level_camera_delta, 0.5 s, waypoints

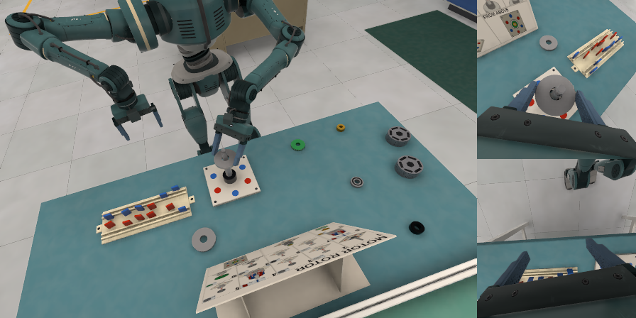R -402 609 627, 0 100 0, 90 0 44, 110. L -112 633 500, -36 76 -53, -83 -1 55, 74. Base. Camera 1591, -9 79 61, 99 11 0

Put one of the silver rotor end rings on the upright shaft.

R500500500 L500555500500500500490
